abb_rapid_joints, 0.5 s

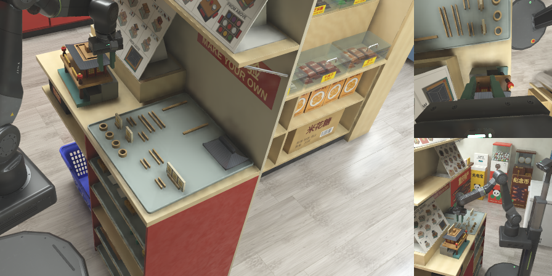R joints -21 32 82 0 67 123, 547 116 188, 0 1 -100, -98 22 0, 32. Torso joints 487. Base. Camera -240 -1009 1179, 57 44 -69, 70 -70 12
MoveAbsJ [-20.7,31.6,81.5,0.4,66.6,123.3], vmax, fine, tool0;
g_MoveTo 31.8;
Set_torso [487.0];
Set_base [0.0,0.0,0.0];

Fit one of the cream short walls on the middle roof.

MoveAbsJ [-10.7,31.6,93.4,0.2,55.0,112.1], vmax, fine, tool0;
